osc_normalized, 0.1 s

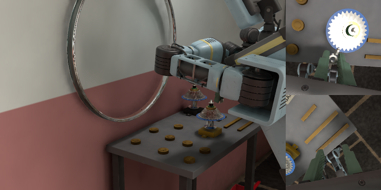R 351 -354 213, -1 0 -100, -50 -86 0, 36. L 353 -73 181, 25 -3 -97, -14 -99 -1, 17. Base. Camera -356 1330 620, 60 -76 -26, -79 -62 -1

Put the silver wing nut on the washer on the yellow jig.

[0.000, 0.000, 0.000, 0.000, 0.000, 0.000, 0.35, 0.067, -0.045, 0.026, -0.004, -0.005, 0.263, 0.87, 0.000, 0.000, 0.000]
